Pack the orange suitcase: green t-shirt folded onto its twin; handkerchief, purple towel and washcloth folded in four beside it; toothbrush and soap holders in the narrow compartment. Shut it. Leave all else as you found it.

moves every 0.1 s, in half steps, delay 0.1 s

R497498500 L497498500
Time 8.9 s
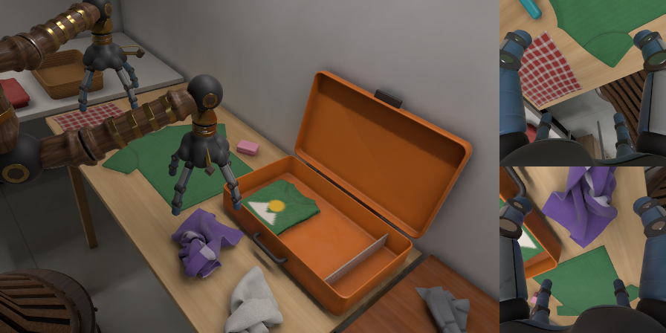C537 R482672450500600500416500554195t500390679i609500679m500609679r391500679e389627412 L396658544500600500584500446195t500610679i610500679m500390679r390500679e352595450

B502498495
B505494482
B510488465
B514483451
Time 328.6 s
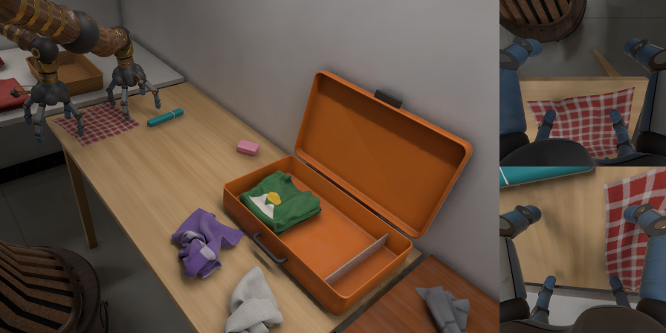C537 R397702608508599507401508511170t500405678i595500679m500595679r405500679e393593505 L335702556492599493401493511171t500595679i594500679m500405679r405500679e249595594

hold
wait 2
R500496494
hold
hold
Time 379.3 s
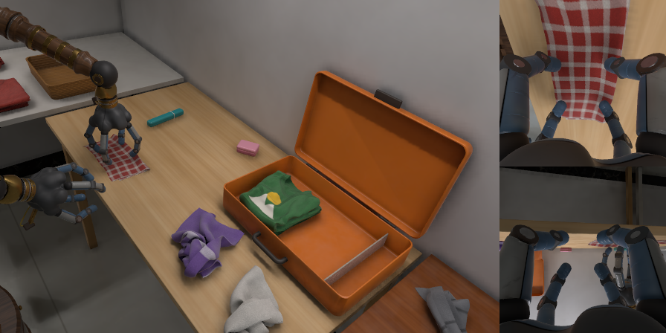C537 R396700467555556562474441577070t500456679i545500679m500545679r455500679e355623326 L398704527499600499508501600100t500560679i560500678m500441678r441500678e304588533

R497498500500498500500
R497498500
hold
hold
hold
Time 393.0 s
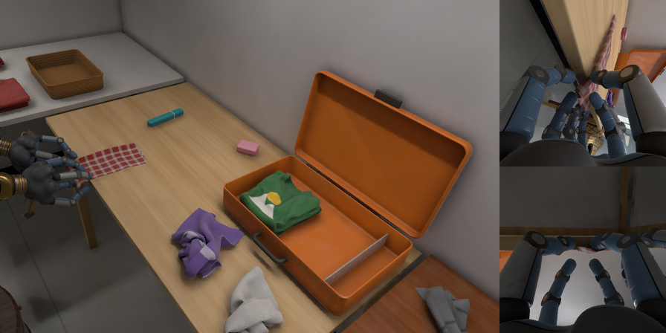C537 R381709492563540566468436570041t500470679i531500679m500530679r469500679e343637351 L363711513590541517515436575035t500528678i528500677m500474677r472500677e214628522

Lt500504502i505500503m500495503r495500503
Rt500498501 Lt500499500i498500500m500502500r501500500
Rm500502501 Lt500494497i490500496m500510496r510500496
L500500497t500501500i501500500m500499500r499500500
Lt500503502i504500502m500494502r496500502
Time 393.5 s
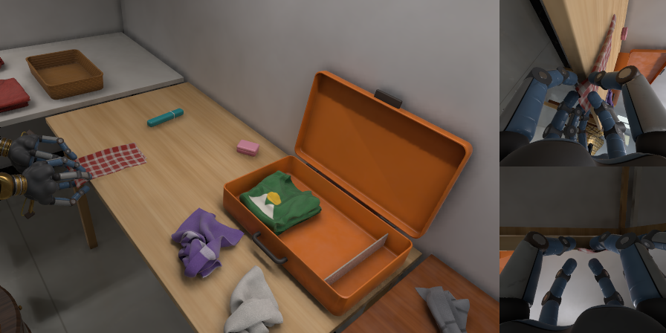C537 R381709492563540566468436570039t500470679i530500679m500529679r471500679e343637351 L363711513590541517515436575028t500525677i524500677m500478677r476500677e214628522

hold
Lt500501501
hold
Rt500501500i499500500m500499500r501500500 Lt500498500i499500500m500501500r500500501
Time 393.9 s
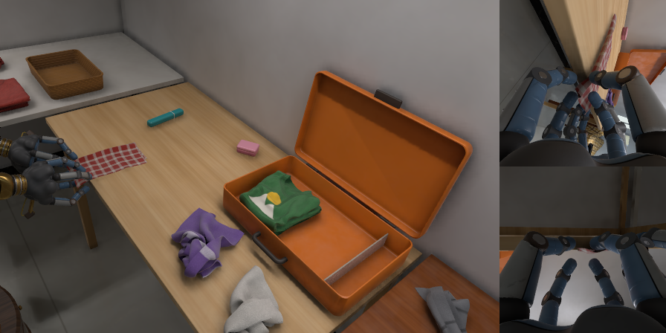C537 R381709492563540566468436570040t500470679i530500679m500529679r471500679e343637351 L363711513590541517515436575036t500528679i527500679m500472679r472500679e214628522

Rt500502499i498500499m500497499r502500499 Lt500498499i497500499m500503499r503500499
R497498500t500506497i492500496m500491496r508500496 Lt500499500i500500501m500501500r501500500
R494498500t500503500i498500500m500497500r503500500 Lt500499500i499500500m500501500r502500500
R494500500t500502501i498500501m500497501r502500501 L499498499t500493497i490500495m500510495r510500495
R494500500t500501502m500499502r500500502 Lt500498500i496500500m500502500r503500500
R494502503t500504501i496500501m500496501r503500501 Lt500497501i497500501m500502501r503500501
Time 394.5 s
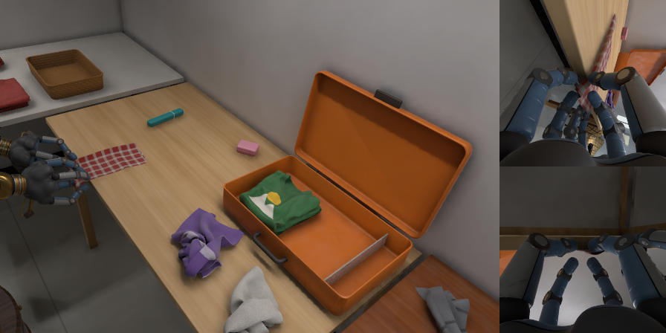C537 R380709492563540566468436570031t500474678i526500678m500525678r475500678e343637352 L363711513590541517515436575029t500524678i524500678m500476678r476500678e214628522

R494502503t500505500m500495500r504500500 L499496499t500499502m500499503
Rt500505500i495500500m500494500r505500500 Lt500496501i496500501m500503501r503500501
R496502499t500505500i495500500m500494500r505500500 Lt500495500i495500500m500504500r505500500
R494502500t500505500i495500500m500495500r505500500 Lt500495500i495500500m500505500r505500500
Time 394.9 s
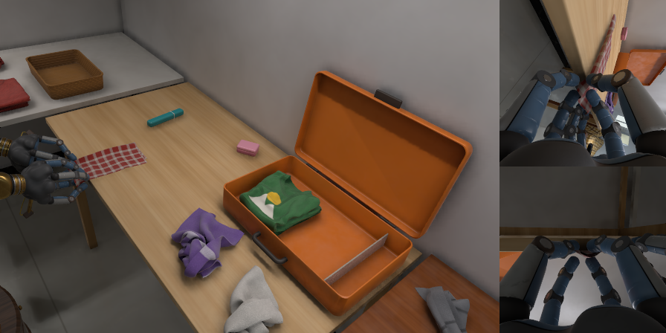C537 R379710493563540566468436570021t500479679i522500679m500520679r478500679e343637352 L363711513590541517515436575023t500521679i521500679m500478679r479500679e214627522

R494502500t500505500i495500500m500494500r505500500 Lt500494500i494500500m500505500r506500500
Rt500505500i495500500r505500500 L497498497m500505500r505500500
R497500500i494500500m500497499r505500500 Lt500497499i496500498m500504498r504500498
Rt500509496i488500494m500486493r512500494 Lt500489494i484500491m500516492r516500491
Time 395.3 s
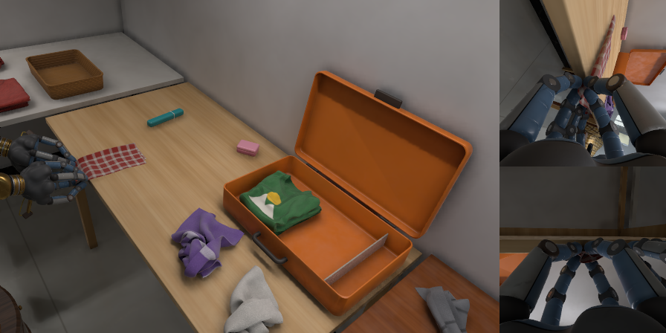C537 R378710493563540566468436570010t500485679i517500679m500515680r484500679e342637353 L363711512590541517515436575011t500514679i515500680m500484679r485500679e213627522

Rt500516491i478500487m500476486r521500487 Lt500485491i478500486m500522487r522500486
Rt500521487i472500480m500468479r529500480 Lt500482489i475500483m500525484r527500483
Rt500523485i469501478m500465475r532499477 Lt500479486i470499478m501529479r531500478
Rr532499477 Lm501529479r531500478
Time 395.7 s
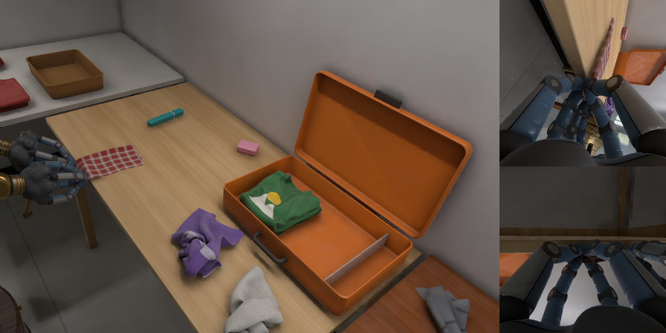C537 R378711494563540566468436570006t500488679i512499678m499513680r487501679e342638353 L363711512590541517515436575004t500511678i511501677m499488677r488500678e213627522

Lm500529479
R501498499m501464474
Re493502499
hold
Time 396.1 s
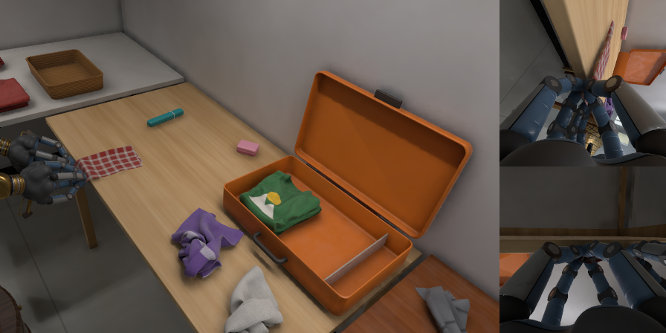C537 R378710494563540566468436570004t500490678i510498677m499514680r487502679e342638353 L363711512590541517515436575002t500509677i510500677m500488677r491501677e213627522

hold
hold
R501488499500500503500 L501488501499498501500
R506476500500500506500 L503476503496496501500
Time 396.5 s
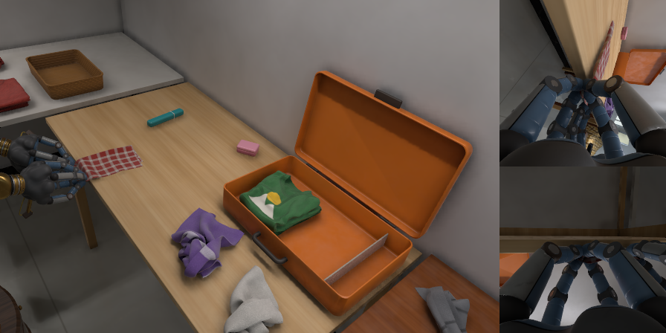C537 R378710494563540566468436570004t500490678i511498677m499514680r487502679e341638353 L363711512590541517515436575002t500509677i510500677m500488677r490501677e213627522

R508466500499500507500 L504466504492494503500
R510458501497500508500 L507458507490492504500
R514448506496502513500 L510448510489490506500
R517440508494502514500e517492494 L513440513487490507500
